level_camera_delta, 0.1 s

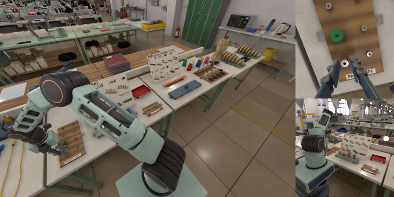R -521 678 215, 0 100 1, 83 0 56, 28. Base. Camera 725, 0 71 70, 100 0 0

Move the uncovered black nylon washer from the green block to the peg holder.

R508475506 B500500500
